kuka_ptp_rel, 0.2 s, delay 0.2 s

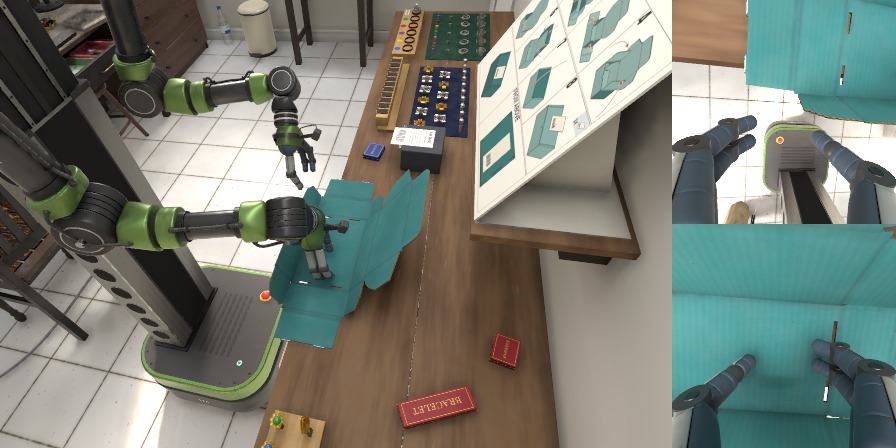R joints -16 4 85 38 -76 87, 504 -40 821, 20 0 -98, 16 -99 3, 60, tips 0 -40 146, 12 38 147, -12 38 146. L joints 15 -17 110 47 -95 73, 382 198 857, 21 -11 -97, -2 -99 10, 60, tips 0 39 146, 12 -37 146, -12 -38 146. Torso joints 715. Base. Camera 719 -549 1581, -22 62 -76, 97 23 -9

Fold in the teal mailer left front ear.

R: GRIP(58.5)
R: SET_middle({middle_x 0.0, middle_y 1.4, middle_z 0.5})
L: PTP_REL {A1 -1.51, A2 3.68, A3 -3.50, A4 1.66, A5 0.68, A6 0.82}
L: GRIP(59.6)
